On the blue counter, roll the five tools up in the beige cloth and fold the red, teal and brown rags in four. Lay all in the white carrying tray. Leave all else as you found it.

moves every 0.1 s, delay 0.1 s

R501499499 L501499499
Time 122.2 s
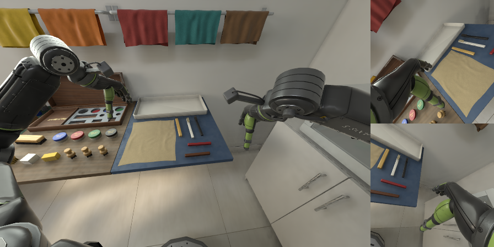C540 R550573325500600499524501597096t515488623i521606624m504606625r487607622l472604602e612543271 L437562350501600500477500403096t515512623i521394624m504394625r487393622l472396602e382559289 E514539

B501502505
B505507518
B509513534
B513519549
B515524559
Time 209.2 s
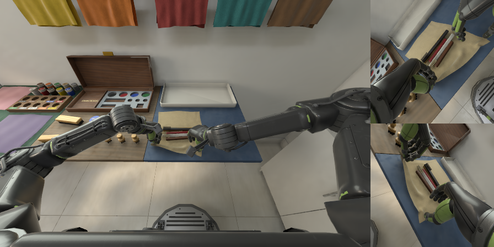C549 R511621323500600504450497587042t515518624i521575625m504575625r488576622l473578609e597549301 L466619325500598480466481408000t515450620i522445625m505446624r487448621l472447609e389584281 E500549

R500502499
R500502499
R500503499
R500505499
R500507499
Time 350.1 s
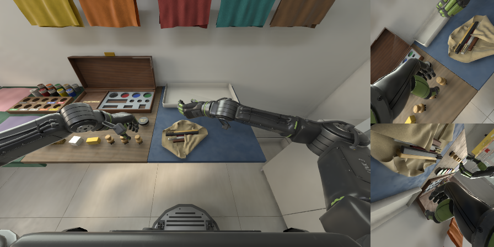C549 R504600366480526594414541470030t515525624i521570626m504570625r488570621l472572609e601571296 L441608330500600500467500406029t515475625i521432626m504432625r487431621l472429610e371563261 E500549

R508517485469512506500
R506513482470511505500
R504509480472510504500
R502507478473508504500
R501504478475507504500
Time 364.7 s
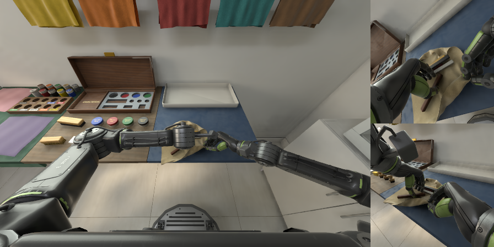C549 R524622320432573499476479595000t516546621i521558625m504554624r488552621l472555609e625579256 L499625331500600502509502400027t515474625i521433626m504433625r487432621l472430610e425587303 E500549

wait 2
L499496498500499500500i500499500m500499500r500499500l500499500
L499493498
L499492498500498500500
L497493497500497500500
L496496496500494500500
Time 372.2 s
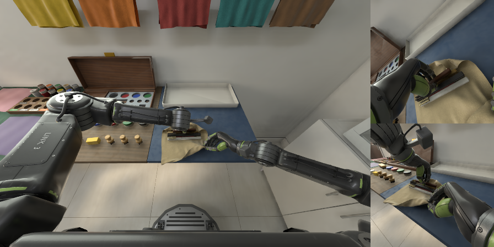C549 R524622320432573499476479595000t516546621i521558625m504554624r488552621l472555609e625579256 L497622346501600502505502400009t516462622i521438625m504439625r487440621l472441610e423558310 E500549

hold
R499499500 L499506498500500501500
hold
Lt500496500
hold
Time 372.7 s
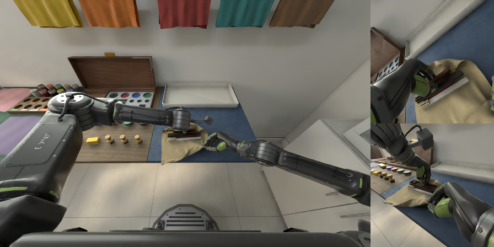C549 R524622320432573499476479595000t516546621i521558625m504554624r488552621l472555609e625579257 L497623346500600502505502400009t516462622i520438626m504439624r487440621l472441610e424558311 E500549

hold
L498500499t501492497l501501500
hold
hold
hold
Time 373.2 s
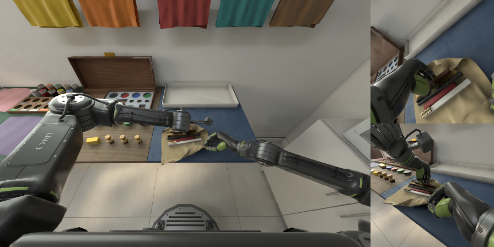C549 R524622320432573499476479595000t516546621i521558625m504554624r488552621l472555609e625579257 L497623346500600502505502400009t515464623i520440625m504440624r487441621l473441610e424559310 E500549

hold
hold
hold
hold
hold
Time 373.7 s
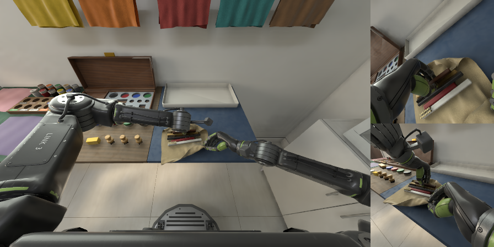C549 R524622320432573499476479595000t516546621i521558625m504554624r488552621l472555609e625579257 L497624346500600502505502400009t515464623i520440625m504440624r487441621l473442610e424559310 E500549

hold
hold
hold
hold
hold
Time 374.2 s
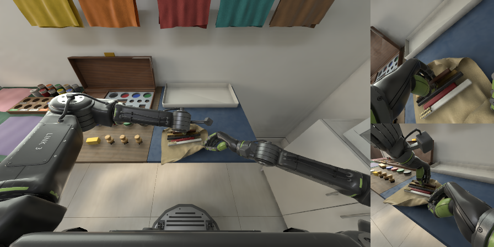C549 R524622320432573499476479595000t516546621i521558625m504554624r488552621l472555609e625579257 L497624346500600502505502400009t515464623i520440625m504440624r487441621l473442610e424559310 E500549

hold
hold
hold
hold
hold
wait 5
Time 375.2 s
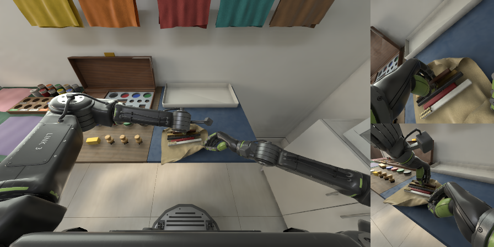C549 R524622320432573499476479595000t516546621i521558625m504554624r488552621l472555609e625579257 L497624346500600502505502400009t515464623i520440625m504440624r487441621l473442610e424559310 E500549

hold
Lt501492498m500500501
hold
hold
Lm500502499
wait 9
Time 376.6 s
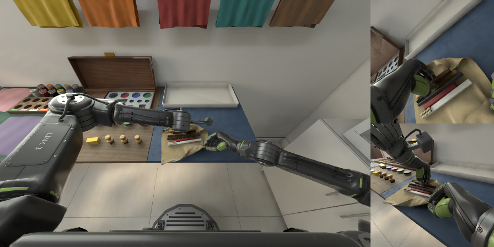C549 R524622320432573499476479595000t516546621i521558625m504554624r488552621l472555609e625579257 L497623346500600502505502400009t515464623i520440625m504440625r487441621l473442610e424559310 E500549

hold
hold
Lt501491497m501500500
hold
hold
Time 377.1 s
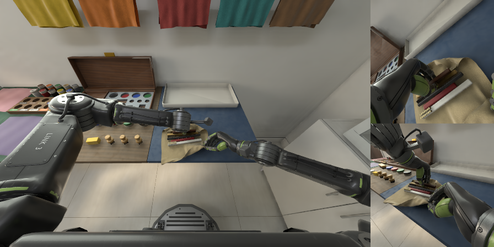C549 R524622320432573499476479595000t516546621i521558625m504554624r488552621l472555609e625579257 L497623346500600502505502400009t515464623i520440625m504440625r487441621l473442610e424559310 E500549

L499497500
L499494501t501493498i500504499
L500494501t500498500i500501500r500501500
Lt500501500i500499500m500499500r500499500l500499500
Lt500503500i500497500m500497500r500496500l500496500
